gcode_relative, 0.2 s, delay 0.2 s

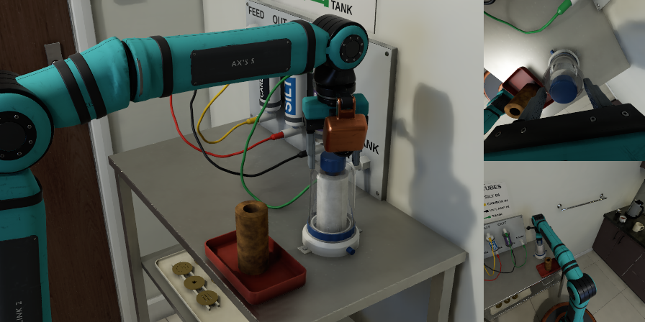R 674 74 183, 0 -1 -100, 96 -28 0, 72. Camera 182 -844 719, 29 84 -46, 94 -34 -4

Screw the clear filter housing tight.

G91 G1 X-0.1 Y0.5 Z37.6 A0.0 B0.0 C0.0 S87.8
